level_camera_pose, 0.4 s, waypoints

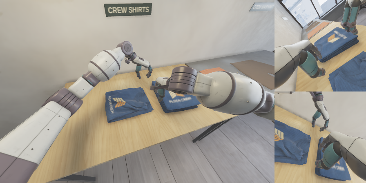R 134 416 387, -1 100 7, -1 -7 100, 46, tips 21 25 153, 30 91 155, 6 91 155. L 53 432 607, 8 100 2, -98 8 -19, 45, tips 21 -25 153, 30 -91 155, 6 -91 154. Base. Head -5 45. Camera 588, 0 71 71, 100 0 0
R534604347499600507499493600046t500500500i500500500m500500500 L513608402508600502402508481045t500500500i500500500m500500500 B500500500 E500500

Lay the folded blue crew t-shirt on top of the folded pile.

R530605346505599510538489592046t500499500 L512610400513599503403514482046t500499500
